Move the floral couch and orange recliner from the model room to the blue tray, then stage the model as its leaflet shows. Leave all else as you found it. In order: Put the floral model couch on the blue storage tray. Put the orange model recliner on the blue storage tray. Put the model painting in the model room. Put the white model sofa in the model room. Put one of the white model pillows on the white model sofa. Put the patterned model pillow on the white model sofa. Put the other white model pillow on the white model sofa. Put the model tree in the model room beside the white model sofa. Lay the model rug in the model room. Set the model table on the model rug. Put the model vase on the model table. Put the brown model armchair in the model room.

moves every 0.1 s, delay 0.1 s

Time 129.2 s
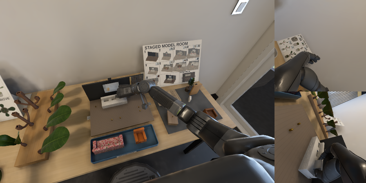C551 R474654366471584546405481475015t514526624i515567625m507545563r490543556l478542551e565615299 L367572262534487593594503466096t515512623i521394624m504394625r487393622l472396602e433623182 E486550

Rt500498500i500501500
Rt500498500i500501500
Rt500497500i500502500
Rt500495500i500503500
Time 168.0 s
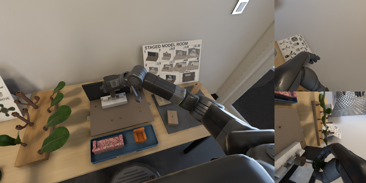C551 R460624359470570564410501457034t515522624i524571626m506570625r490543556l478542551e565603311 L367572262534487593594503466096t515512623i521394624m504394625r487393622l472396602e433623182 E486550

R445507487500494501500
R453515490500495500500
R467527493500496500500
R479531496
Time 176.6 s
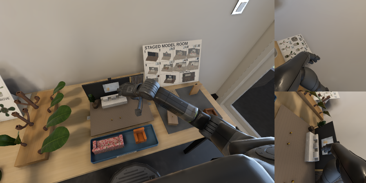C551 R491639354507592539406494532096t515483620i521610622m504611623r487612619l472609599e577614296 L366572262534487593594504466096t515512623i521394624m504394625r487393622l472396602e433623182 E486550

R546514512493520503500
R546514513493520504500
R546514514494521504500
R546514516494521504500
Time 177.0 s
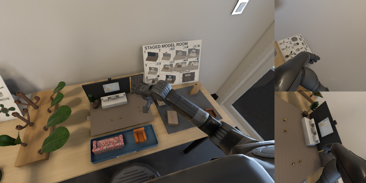C551 R511646358512596527420493560096t515482620i521611621m504611623r487612619l472609599e586616287 L366572262534487593594504466096t515512623i521394624m504394625r487393622l472396602e433623182 E486550

R545514517494520504500
R545514518495520505500
R544514518495520506500
R545513519495520506500
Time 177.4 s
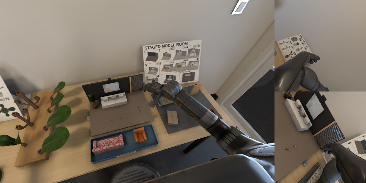C551 R525650363511598518436494577096t515482620i521611621m504611623r487612619l472609599e590616283 L366572262534487593594504466096t515512623i521394624m504394625r487393622l472396602e433623182 E486550

R545513519495520505500
R543513518495520505500
R538512516496518505500
R532510514497515504500
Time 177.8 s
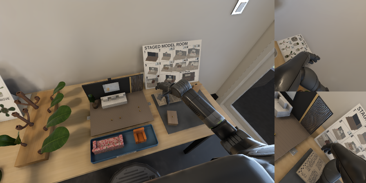C551 R543656370507599508461496592096t515482620i521611621m504611623r487612619l472609599e593615280 L366572262534487593594504466096t515512623i521394624m504394625r487393622l472396602e433623182 E486550

R527508512497512503500
R518506508498509502500
R509503505
R502501502
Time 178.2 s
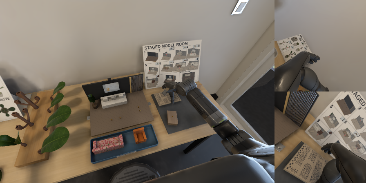C551 R551658373504600504473497596096t515482620i521611621m504611623r487612619l472609599e593615280 L366572262534487593594504466096t515512623i521394624m504394625r487393622l472396602e433623182 E486550

hold
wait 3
R498500501
hold
hold
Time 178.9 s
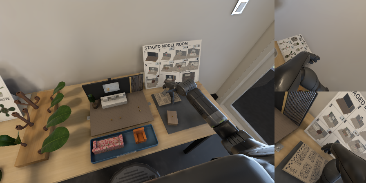C551 R551658373504600504473497596096t515482620i521611621m504611623r487612619l472609599e593615280 L366572262534487593594504466096t515512623i521394624m504394625r487393622l472396602e433623182 E486550

hold
R500507500
R500514500
R499519499
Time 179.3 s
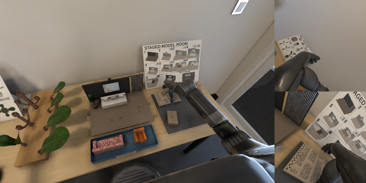C551 R550661373504600504473497596096t515482620i521611621m504611623r487612619l472609599e593616279 L366572262534487593594504466096t515512623i521394624m504394625r487393622l472396602e433623182 E486550

R499516500
hold
R501504501
hold
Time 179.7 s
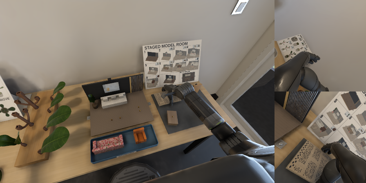C551 R550665373504600504473497596096t515482620i521611621m504611623r487612619l472609599e592617279 L366572262534487593594504466096t515512623i521394624m504394625r487393622l472396602e433623182 E486550

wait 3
Rt501505502i501498501m500496501
Ri501496502
Rt501508503m500496501
Rt501506502i500496502m500496501
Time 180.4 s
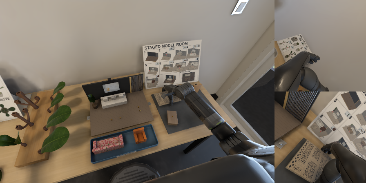C551 R550665373504600504473497596096t515485622i522608623m504608624r487612619l472609599e592617279 L366572262534487593594504466096t515512623i521394624m504394625r487393622l472396602e433623183 E486550

Ri500496501m500496500
Ri500496501m500496501
Ri500496501m500496500
Ri500496501m499496500
Rm499497500
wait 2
R500489501
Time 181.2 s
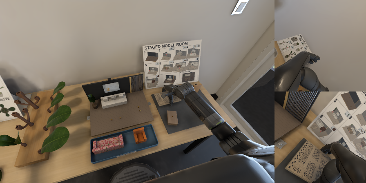C551 R550665373504600504473497596096t516486622i522603624m503603624r487612619l472609599e592617279 L366572262534487593594504466096t515512623i521394624m504394625r487393622l472396602e433623182 E486550

R498477500
R489466496
R476465490
R462476483
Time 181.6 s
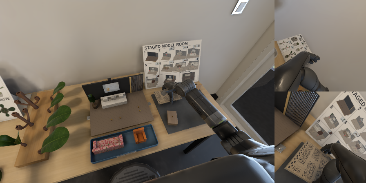C551 R548656371504600504473497596096t516486622i522603624m503603624r487612619l472609599e593616279 L366572262534487593594504466096t515512623i521394624m504394625r487393622l472396602e432623182 E486550

R452490478
R446501475
R445504475
R445504475
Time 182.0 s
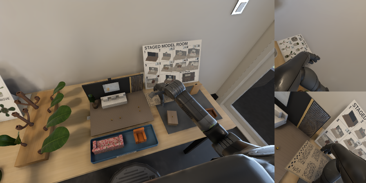C551 R531652363504600505473497596096t516486622i522603624m503603624r487612619l472609599e586620279 L366572262534487593594504466096t515512623i521394624m504394625r487393622l472396602e433623182 E486550

R445504475
R445503474
R446504475
R447503475
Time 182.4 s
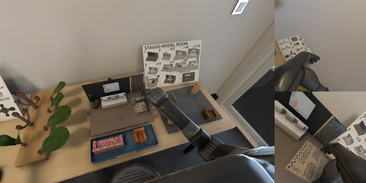C551 R508654352504600505473497596096t516486622i522603624m503603624r487612619l472609599e570627276 L367572262534487593594503466096t515512623i521394624m504394625r487393622l472396602e433623182 E486550

R447504475e465507497
R446503475e472501507
R447504475e477496516
R449504476e474497514
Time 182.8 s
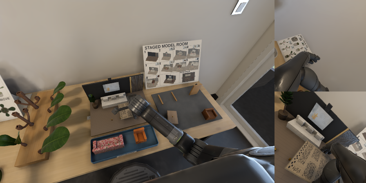C551 R487655342505600505473497596096t516486622i522603624m503603624r487612619l472609599e558628278 L367572262534487593594503466096t515512623i521394624m504394625r487393622l472396602e433623183 E486550

R453504478e469500504
R458503480e467501497
R466504484
R478509490
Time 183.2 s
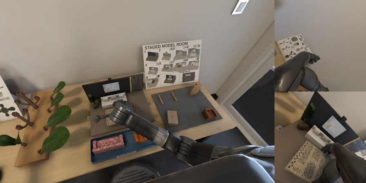C551 R473657334505600505473497596096t516486622i522603624m503603624r487612619l472609599e549628279 L367572262534487593594503466096t515512623i521394624m504394625r487393622l472396602e433623182 E486550

R488513495
R496511499
R499505500
hold
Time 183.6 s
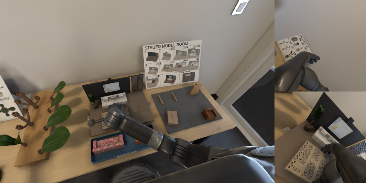C551 R468661332505600504473497596096t516486622i522603624m503603624r487612619l472609599e545628277 L367572262534487593594504466096t515512623i521394624m504394625r487393622l472396602e433623183 E486550

hold
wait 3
R502500502
hold
hold
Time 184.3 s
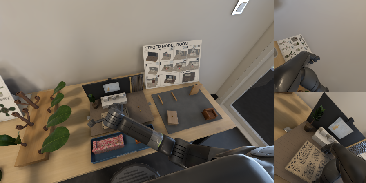C551 R468661332504600504473497596096t516486622i522603624m503603624r487612619l472609599e545628277 L367572262534487593594503466096t515512623i521394624m504394625r487393622l472396602e433623183 E486550

R501499501
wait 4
R500501501500499500500
R500502501
R501504501
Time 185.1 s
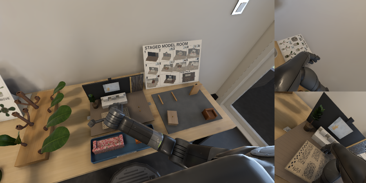C551 R468661332505600504472497596096t516486622i522603624m503603624r487612619l472609599e545628277 L367572262534487593594503466096t515512623i521394624m504394625r487393622l472396602e433623183 E486550

R501504501
R501505501
R500504501
R500504501
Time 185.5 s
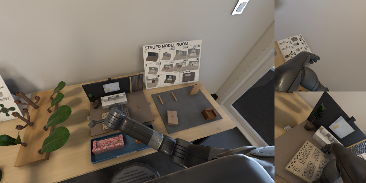C551 R468662332505600505472497596096t516486622i522603624m503603624r487612619l472609599e545628277 L367572262534487593594503466096t515512623i521394624m504394625r487393622l472396602e433623183 E486550

hold
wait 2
Rt500502500i500499500m500499500
Rt500499500i500499500m500499500
Rt500499499i500501500m500501500r500501499l500501499
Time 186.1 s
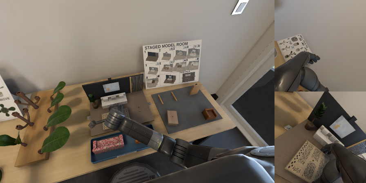C551 R468663332505600504472497596096t516486622i522603624m503603624r487612619l472609599e545628277 L367572262534487593594503466096t515512623i521394624m504394625r487393622l472396602e433623183 E486550

Rt500498499i500502500m500502500r500502499l500502498
Rt500498499i500503500m500503500r500503498l500503498
Rt500497499i500503500m500504500r500504498l500503497
Rt500495497i500506497m500507498r500504498
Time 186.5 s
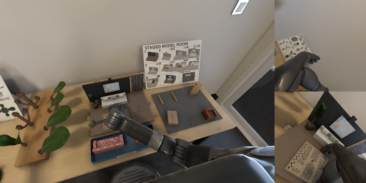C551 R468663332505600504472497596096t516483621i522606624m503605624r487614617l472612597e545628277 L367572262534487593594503466096t515512623i521394624m504394625r487393622l472396602e433623183 E486550

Rt499497498i500504498r500501499l500498501
R501496501t499499499m501503499r500499501
R501490501t499502501i500502498r500497502
R501484501t500503502r500496503l499502499
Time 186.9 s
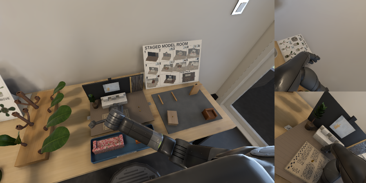C551 R468662332505600504472497596096t515481619i521607624m504611622r487616617l472608600e545628277 L367572262534487593594503466096t515512623i521394624m504394625r487393622l472396602e433623183 E486550

R500480501r500496502
R500482501t500502501
Ri500504498l500499500
R501496501l500499501
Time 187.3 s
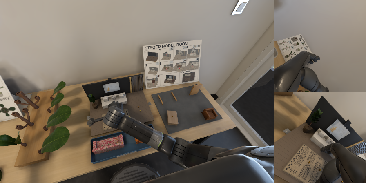C551 R468656332504600505472497596096t515484621i521606624m504611623r487612619l471610599e544628278 L367572262534487593594503466096t515512623i521394624m504394625r487393622l472396602e433623183 E486550

hold
hold
hold
Ri500503498m500499500r500498501
Rt500501501i501502499m501498501r500481502l501494503
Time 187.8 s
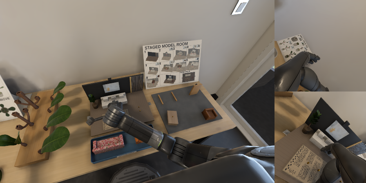C551 R468655332505600505472497596096t515484621i521606624m504611623r487611619l471609599e544628278 L367572262534487593594503466096t515512623i521394624m504394625r487393622l472396602e433623183 E486550

Rt500503502i502501500m501497502r501443488l503465507
Rt500504502i503501500m502496502r502435462l507436488
Rr502454448l506442462
Rm501498501r502484460l505468458
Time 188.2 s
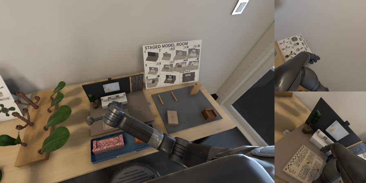C551 R468655332505600505472497596096t515487623i523606624m506607625r489547595l475555599e544628278 L367572262534487593594503466096t515512623i521394624m504394625r487393622l472396602e433623183 E486550

Rl502493474
hold
R502500501499501501500t500507501i500497501m500497500r500500498l500501494
R511499501500506503500t500513501i500492501m500491500l500501496
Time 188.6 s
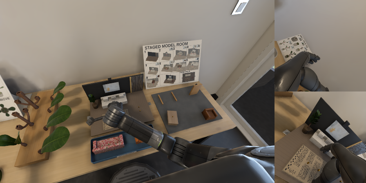C551 R468655332505600505472497596096t515488623i524606624m506606625r490540567l479538564e544628278 L367572262534487593594503466096t515512623i521394624m504394625r487393622l472396602e433623183 E486550

R521498501501513506500t500515501i500489501m500488500
R529497501501517508500t500506500i500488500m500488500e518506486
R531497500501519509500t500504500i500496500m500495500e522505490
R531497500502519508500i500496500m500495500e524502494
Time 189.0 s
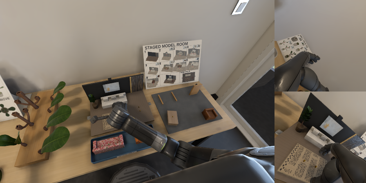C551 R474655332499600505485495599076t515502624i524594626m506594625r490540566l479539560e548629274 L367572262534487593594503466096t515512623i521394624m504394625r487393622l472396602e433623183 E486550

R531497500502519508500t500506500i500499500m500499500l500500499e522503491
R531497500502519508500t500509500i500497500m500497500r500500497l500500497e519503486
R531497500502519508500t499500500i500501500m500499500r500500501l501500500e519503487
R531497499502519508500i500499500r500500501l500500501e521500491
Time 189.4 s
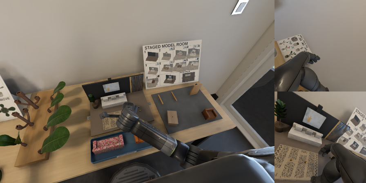C551 R486654332488599510514492599066t515509624i524590626m506590625r490540564l479539558e558631269 L367572262534487593594503466096t515512623i521394624m504394625r487393622l472396602e433623183 E486550

R532498499502519508500t500495500e520500490
R531497500503519508500t500498500
R531498500503520508500e509504475
R530497500504519508500e506504473
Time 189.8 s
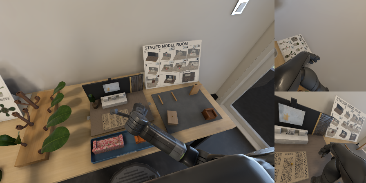C551 R496653332481597516536492593070t515505624i524590626m506590625r490540566l478539560e564631266 L367572262534487593594504466096t515512623i521394624m504394625r487393622l472396602e433623183 E486550

R531498499504520508500e506503474
R531497499504519507500
R531497499504519507500
R531497499505519506500
